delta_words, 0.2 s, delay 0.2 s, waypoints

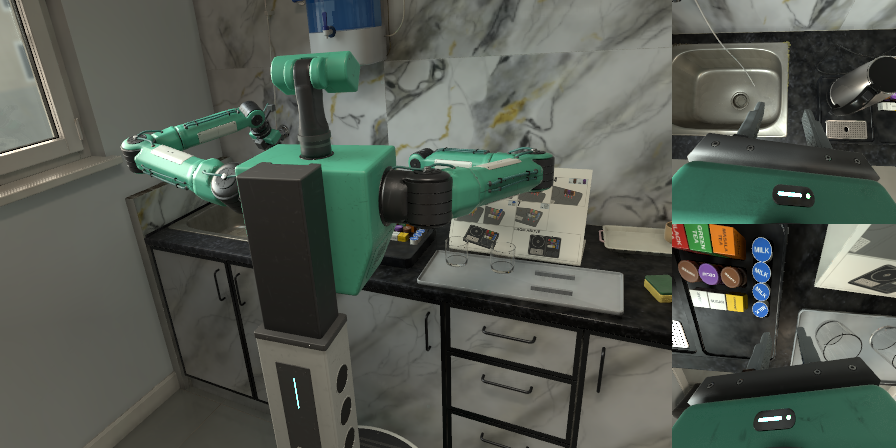R 232 680 1553, 0 100 1, 98 0 -21, 38. L -258 459 1777, 24 81 53, 79 15 -59, 56. Base. Camera 804, -4 39 92, 99 10 0

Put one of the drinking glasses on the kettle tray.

R right 34 up 3 near 35 ccw 17 open 58 L left 1 tipnear 1 B500499500
